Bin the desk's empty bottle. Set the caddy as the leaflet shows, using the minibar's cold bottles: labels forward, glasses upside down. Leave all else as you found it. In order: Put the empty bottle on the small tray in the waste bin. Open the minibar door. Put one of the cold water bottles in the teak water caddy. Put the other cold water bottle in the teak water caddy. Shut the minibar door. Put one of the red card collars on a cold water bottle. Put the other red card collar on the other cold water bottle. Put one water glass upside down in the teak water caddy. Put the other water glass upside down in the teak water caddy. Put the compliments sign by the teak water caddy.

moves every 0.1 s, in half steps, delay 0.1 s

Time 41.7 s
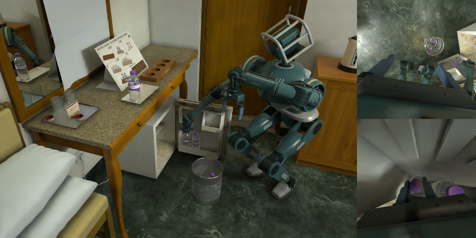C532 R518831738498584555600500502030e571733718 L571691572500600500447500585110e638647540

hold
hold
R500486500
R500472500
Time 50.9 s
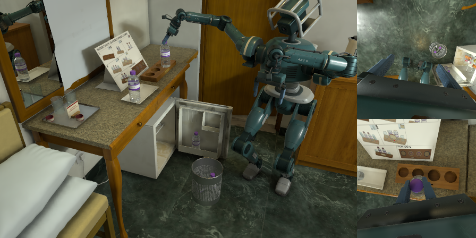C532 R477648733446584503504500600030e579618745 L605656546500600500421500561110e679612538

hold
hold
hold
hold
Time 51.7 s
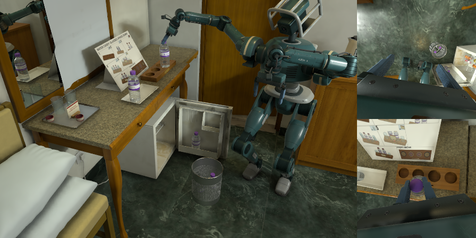C532 R475648733446584502504500600030e577619744 L605656546500600500421500561110e679612538

R437500498
R438504500
R455510500
R474518500502500503500
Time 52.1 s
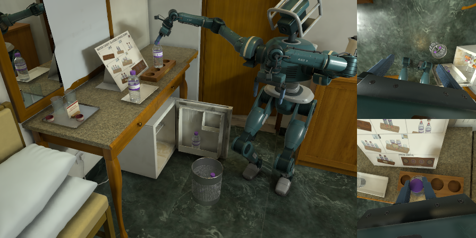C532 R463648732445583502503500600030e566621738 L605656546500600500421500561110e679612538

R488518500
R497516499
R500508500
hold
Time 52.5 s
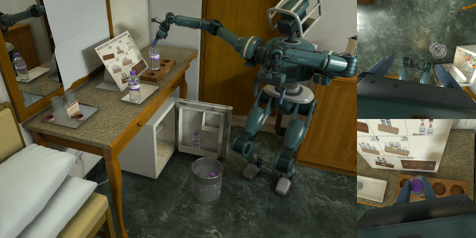C532 R459653732444583502503500600030e563623737 L605656546500600500421500561110e679612538

hold
hold
hold
R502496499
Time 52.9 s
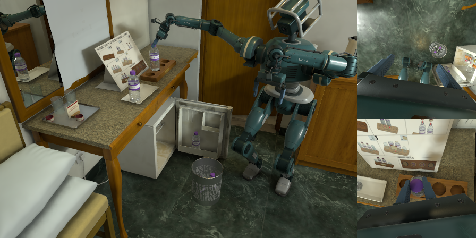C532 R459653732444583502503500600030e563623737 L605656546500600500421500561110e679612538

hold
R502494499
hold
hold
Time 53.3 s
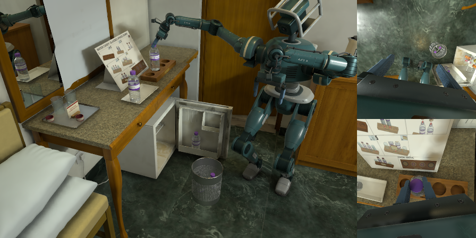C532 R459653732444583502503500600030e563623737 L605656546500600500421500561110e679612538

hold
R503498501
R503502501
R501506502499500498500
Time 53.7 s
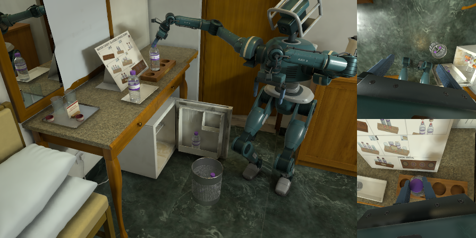C532 R459653732444583502503500600030e563623737 L605656546500600500421500561110e679612538

R501508502
R502510499
R502508499
R502508499
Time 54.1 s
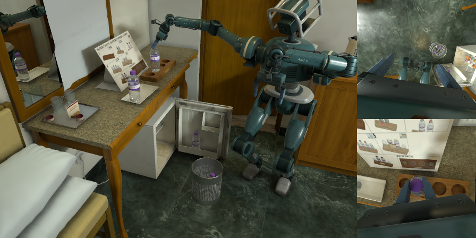C532 R459655733445583502503500600030e563624737 L605656546500600500421500561110e679612538

R501508502
R501508502
R502508499
R502508499
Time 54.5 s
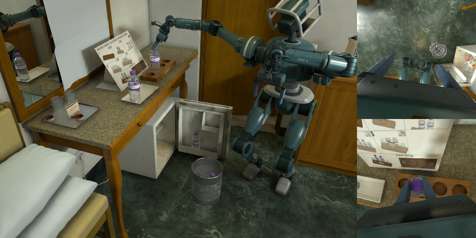C532 R459658733445583502504500600030e564624737 L605656546500600500421500561110e679612538

R502508499
R502508499
R502508499
R500510500
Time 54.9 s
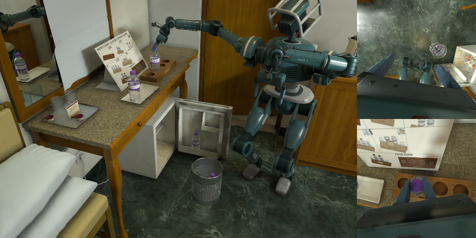C532 R459659733444583502504500600030e564624738 L605656546500600500421500561110e679612538

R500498500
hold
hold
hold
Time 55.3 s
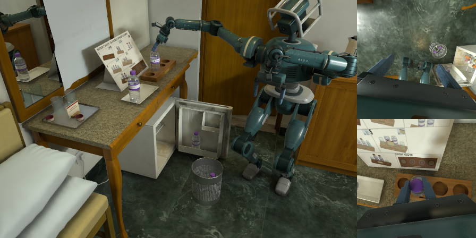C532 R459659733444583502504500600030e564624738 L605656546500600500421500561110e679612538

hold
hold
R500502500500500500520
hold
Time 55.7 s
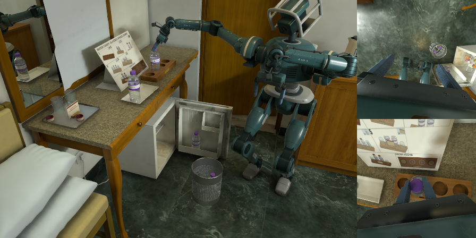C532 R459659733444583502504500600030e564624738 L605656546500600500421500561110e679612538

hold
hold
hold
hold
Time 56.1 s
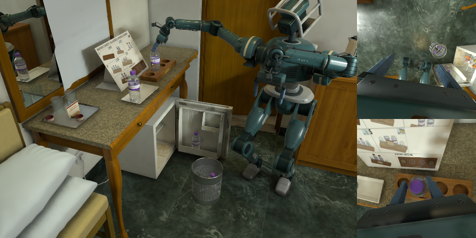C532 R459660733444583502504500600050e564624738 L605656546500600500421500561110e679612538

hold
hold
hold
hold
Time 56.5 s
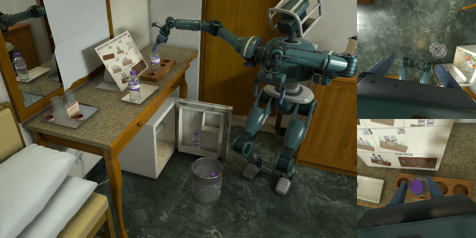C532 R459660733444583502504500600050e564624738 L605656546500600500421500561110e679612538

hold
R499502498
hold
hold
hold
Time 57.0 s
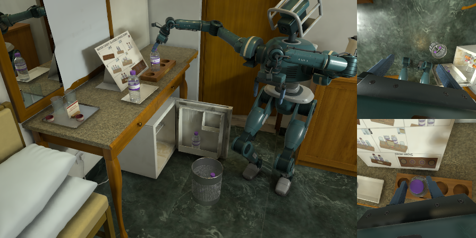C532 R459660732444583502504500600050e564624738 L605656546500600500421500561110e679612538

R506486501
R514472500
R531454497502502499500
R547452488
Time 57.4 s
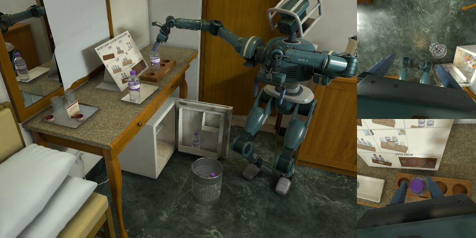C532 R460657733444583502504500600050e565623738 L605656546500600500421500561110e679612538

R569482474507506496500
R585528459510512493500
R592562450510514493500
R588574448508516495500e548476512
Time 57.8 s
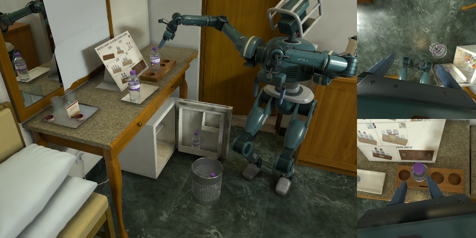C532 R474654728447584508508495600050e576616742 L605656546500600500421500561110e679612538

R581582448508516495500e529482505
R572588449508518497500e511484498
R566596450507520500500e493490493
R559602452506522501500e475502490
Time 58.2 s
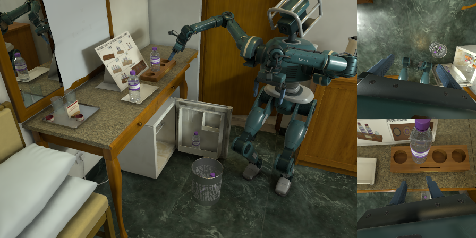C532 R492671717451585520520489597050e582611743 L605656546500600500421500561110e679612538

R550608456502524503500e455518486
R543614460502528506500e436534482
R534616468502532506500e424548478
R528620473502536506500e415564472
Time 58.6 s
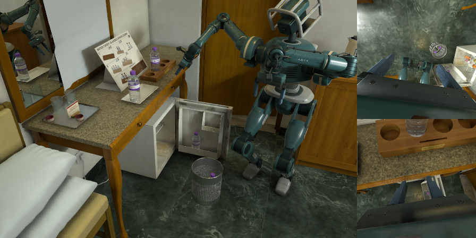C532 R503693708453583531537486592050e574614740 L605656546500600500421500561110e679612538

R522624479501540509500
R515624486500542512500
R508626495500548512500
R506626501499552510500
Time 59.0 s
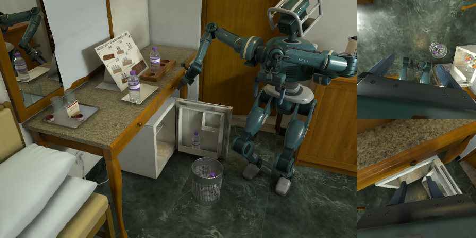C532 R508719704459580544561488578050e557629733 L605656546500600500421500561110e679612538

R503616508501552509500
R500596512501546509500
R498570508500534507500
R499544506498522504500
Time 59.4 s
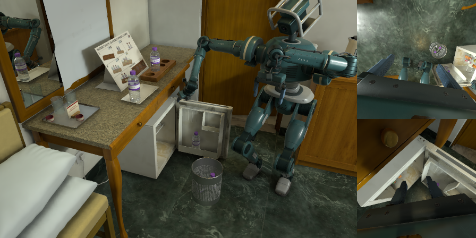C532 R508743705473577558586492551050e546647722 L605656546500600500421500561110e679612538

R499520503498510501500
hold
R500500500500500500500
hold
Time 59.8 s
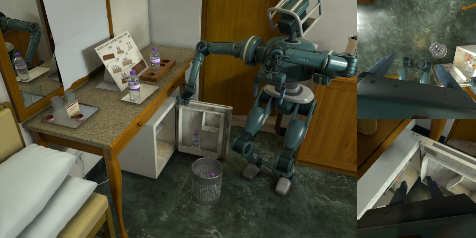C532 R508749706478577560591494541050e544652719 L605656546500600500421500561110e679612538

hold
R499506498e500506500 L500506500e500508500
R499518498e500518500 L500520500e500520500
R500532500e500532500 L500534500e500534500
R501546502e499544498 L500546500e500542500
R500556500e498552497 L500554500e501550497
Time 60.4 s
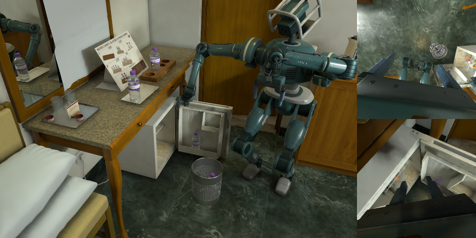C532 R508753706478577560591494541050e544656719 L605660546500600500421500561110e679616538

R499550498e499548498 L500550500e501548497
R498542501e500542500 L500544500e500542500
R498540501e501540502 L500542500e500542500
R500540500e501540502 L500540500e500540500
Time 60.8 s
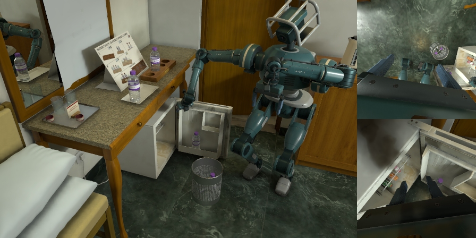C532 R508763706478577560591494541050e544666718 L605670546500600500421500561110e679626538

R502540499e500538500 L500538500e500540500
R500540500e500538500 L500538500e500540500
R500540500e500540500 L500542500e500542500
R500538500e501540502 L500540500e500540500
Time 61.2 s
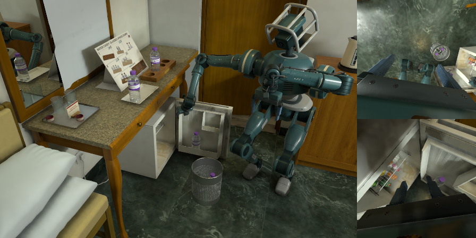C532 R508772706478577560591494541050e544674718 L605679545500600500421500561110e679634538

R500538500e501540502 L500538500e500540500
R501540502e500538500 L500538500e500538500
R500538500e500538500 L500538500e500538500
R499532498e501534502 L500532500e499536503
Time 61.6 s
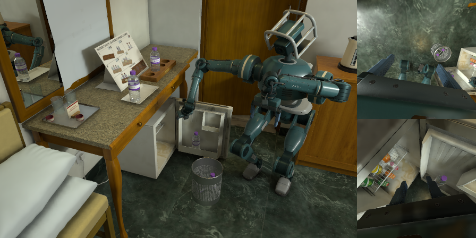C532 R508780706478577560591494541050e544682718 L605687545500600500421500561110e679643538

R500522500e502526506 L500522500e499528503
hold
hold
hold
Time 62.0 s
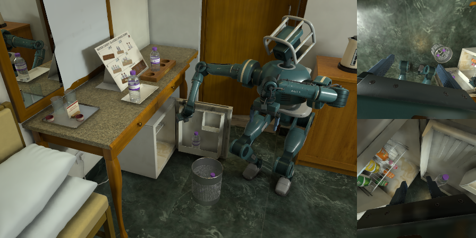C532 R508784706478577560591494541050e544688719 L605692546500600500421500561110e679648538

L500502500
hold
R501504502500502500500
R505512504498508501500
